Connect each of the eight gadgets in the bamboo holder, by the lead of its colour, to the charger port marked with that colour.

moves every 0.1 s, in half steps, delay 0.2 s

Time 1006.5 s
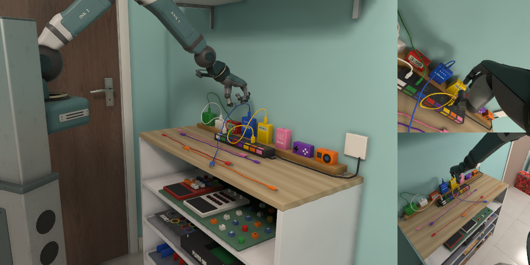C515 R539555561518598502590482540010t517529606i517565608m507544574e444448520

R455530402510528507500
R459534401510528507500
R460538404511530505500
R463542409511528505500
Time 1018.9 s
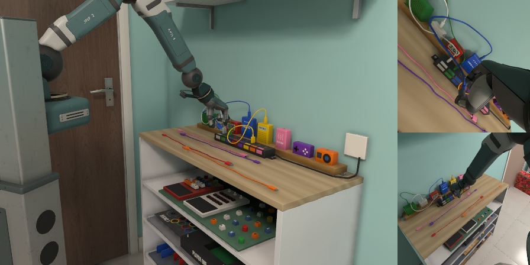C515 R528580571510599494583495555004t518533606i518560608m507545563e451460530

R542512526504502499500
R539508523504502499500
R540504521502504501500
R537504517502502501500
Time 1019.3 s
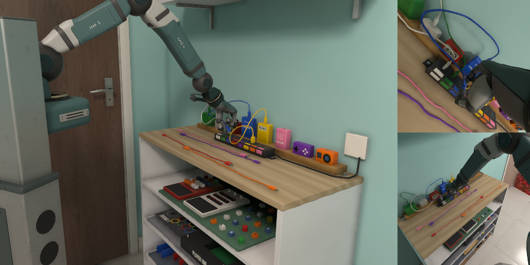C515 R537583577509600496584494554004t518533606i518560608m507545563e456467533

R524502511
hold
Rt500507497i501492496
hold
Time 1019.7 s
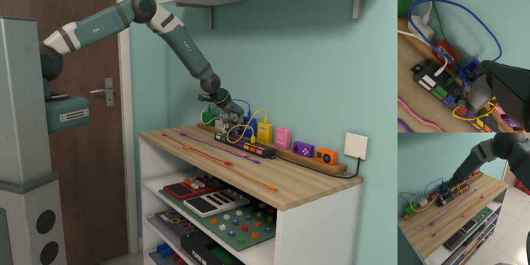C515 R542583580509600497585494553004t518533606i518560608m507545563e458471534

hold
hold
hold
R498508506499500502500
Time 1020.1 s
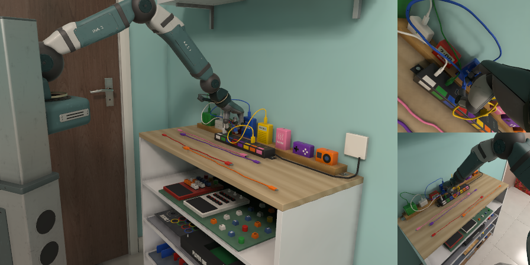C515 R542583580509600497585494553004t518533606i518560608m507545563e458471534

R495516511
R495518511499500504500
R497512510
R498508506
R499508502500500500500
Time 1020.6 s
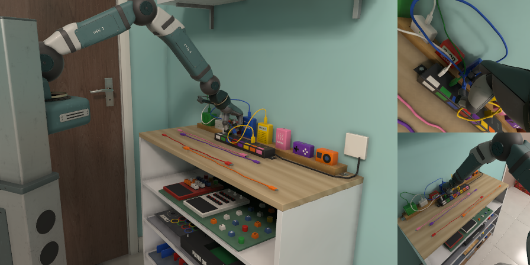C515 R541586582507600496585496553004t518533606i518560608m507545563e459474536

R500508500
R501508498
hold
R503504497
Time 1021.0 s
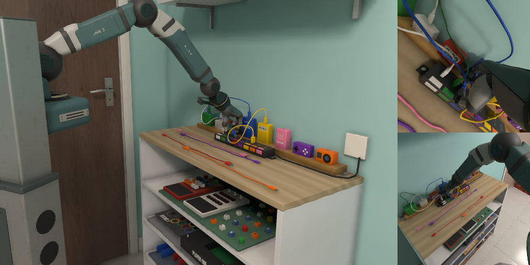C515 R541587582507600497585496553004t518533606i518560608m507545563e459475536

R504504493
R505504491
R505502491498500499500
R505502491
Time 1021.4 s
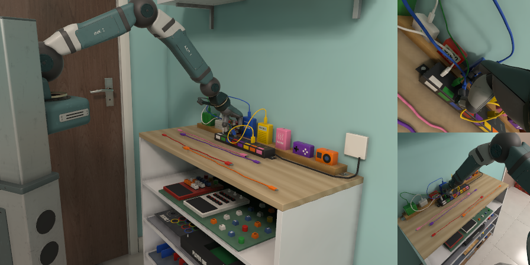C515 R541588582507600496585496553004t518533606i518560608m507545563e459475536

R504502493
R504502493
R504502493
R504502493
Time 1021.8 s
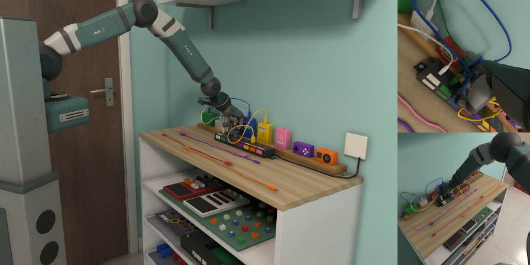C515 R542587580507600496585496553004t519533606i518560608m507545563e460474535

R504502493
R504502493
hold
hold
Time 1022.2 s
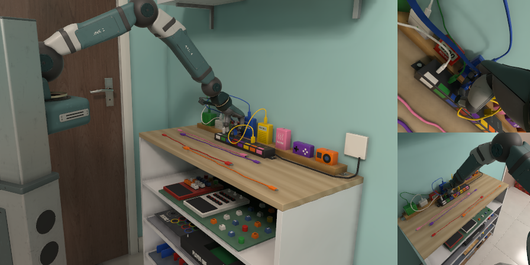C515 R543587579507600495585496553004t519533606i518560608m507545563e460474535

hold
hold
hold
hold
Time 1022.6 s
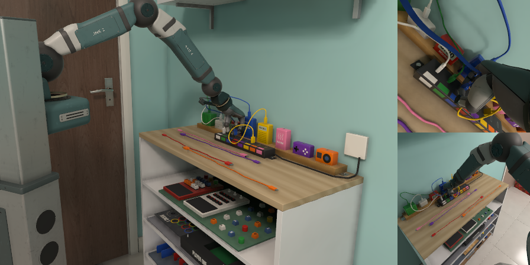C515 R543587579507600495585496553004t519533606i518560608m507545563e460474535

hold
hold
hold
Rt501514493i503486492m500500501
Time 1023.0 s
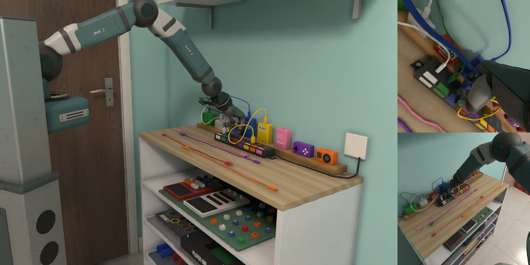C515 R543587579507600495585496553004t519533606i518560608m507545563e460474535

R503506497t502522487i505479486
R503508497t503526483i506475482
R501512498t502527482m500500499
R502514499i506475481
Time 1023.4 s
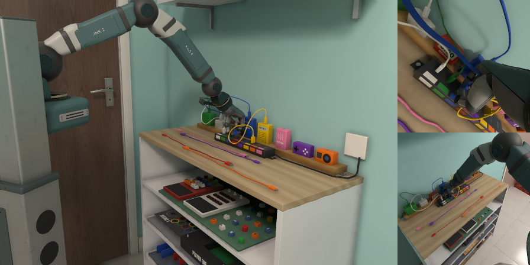C515 R543587579507600495585496553004t519533606i518559608m507545564e460475535

R502516499t502527482
R502520499
R502522499
R502526499
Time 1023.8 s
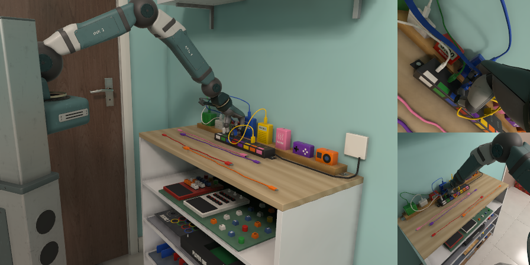C515 R543588579508600496585496553004t520533606i518559608m507545563e460475535

R502528499
R503530497498500501500
R503532497
R503534497
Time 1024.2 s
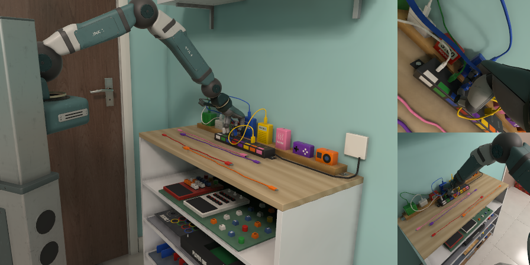C515 R543588579508600496585495553004t519532607i519559607m507545562e460476535

R503534497
R502534499
hold
hold
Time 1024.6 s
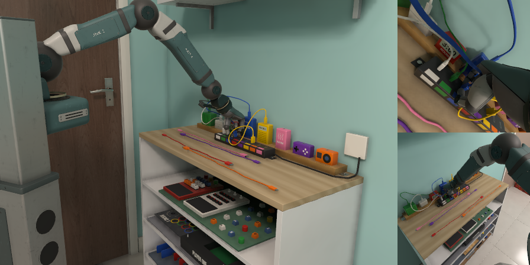C515 R543590579508600496585496553005t519532607i519559607m507545563e461477535

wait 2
R502520499
R502514499
R501508498
R500502500500500500500
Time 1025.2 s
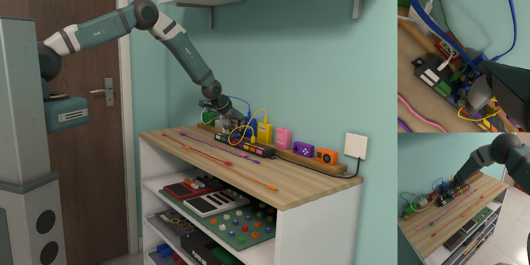C515 R543590579508600495585496553005t519532607i519559607m507545563e461476535

R500500500
hold
Rt503528480
hold
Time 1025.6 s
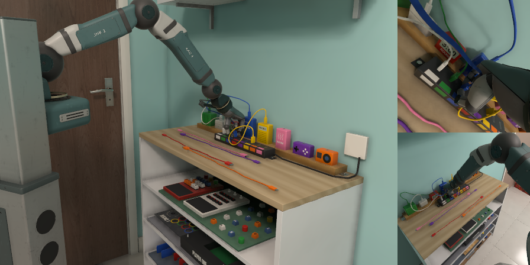C515 R543589579507600495585496553004t519532608i518559608m507545563e460476535

hold
R501502498t502526482i505477484m500500501
Rt500516491i502487492m500499505
Rt499503498i500500498m500499510
R499502498t499497500i498505500m500500508
Ri493506500m500500506
Rt499497500i496505500
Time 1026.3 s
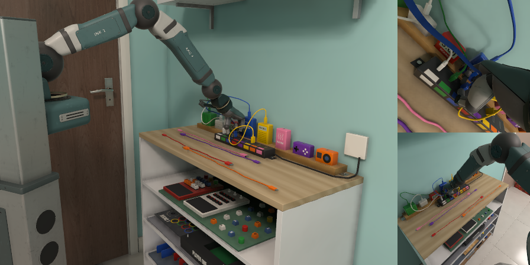C515 R543589579507600495585496553003t518533607i523559607m507543569e460476535

Ri497503500m499500503
Rm499500503
Rm499500503
Rt500501500
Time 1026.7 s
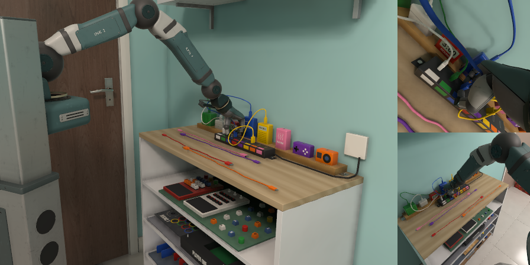C515 R543589579508600495585496553009t517530607i517565608m506543573e460476535

Rm500501502
Ri498499500
hold
Ri499498500m500501500
hold
R502496501i499498499
R500488500i499498499
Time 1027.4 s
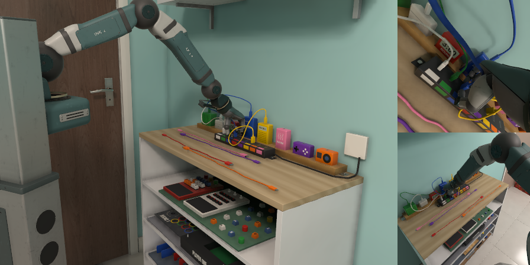C515 R543589579508600495585496553009t517531607i517565608m506544576e460476535

R500478500m501500499
R501474498m500499499
R502470494i499499500
R505466491
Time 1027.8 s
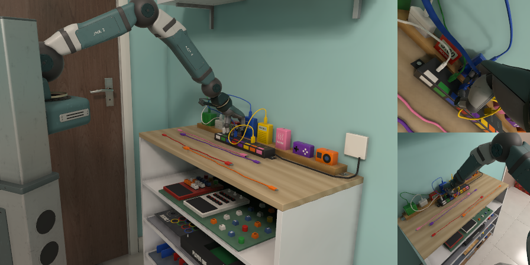C515 R543586579508600495585496553008t517531607i518563608m506544575e459473534

R503460488498500499500i499500500
R497458482i500501500
R487456480
R479454478
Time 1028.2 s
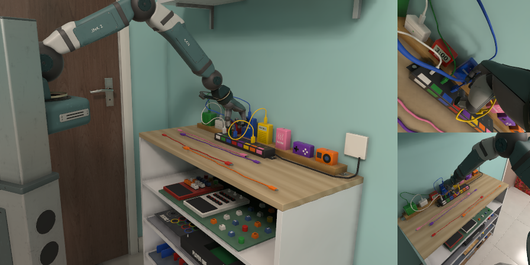C515 R543579577508600494585496553007t517531607i518563608m506543574e457467532

R480464482
R490484491500500500500
R499498498
hold
